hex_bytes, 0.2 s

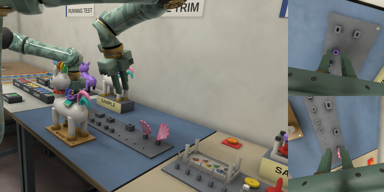R -61 173 738, 24 94 26, 63 -35 69, 22. L -305 318 969, 0 100 0, 68 0 74, 25. Base. Camera 355, 2 25 97, 100 -8 0

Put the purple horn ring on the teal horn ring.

800800800800800800CCC7F97FA879800800800C50800800800
